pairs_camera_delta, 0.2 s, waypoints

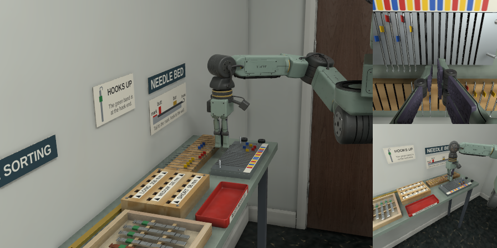R 118 58 1428, 4 96 27, -37 27 -89, 8. Base. Camera 523, -3 -96 -28

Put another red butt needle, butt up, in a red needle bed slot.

position x=-45 y=+5 z=-9 rotation rx=+0.3 ry=+1.4 rz=+0.8 grip=+1 | base forward=+0 left=+0 turn_left=+0.0
